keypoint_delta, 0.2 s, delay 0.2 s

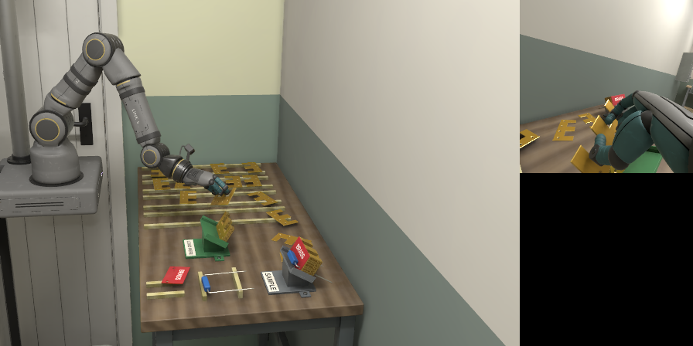R -71 653 1541, 68 71 17, 53 -33 -78, 10, tips 14 23 91, 15 54 91, 5 38 53. Base. Camera 1626, 1 36 93, 100 -3 0

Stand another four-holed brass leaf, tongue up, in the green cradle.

R503520444531468499509486508t500505497i501493497m500500501 B500500500
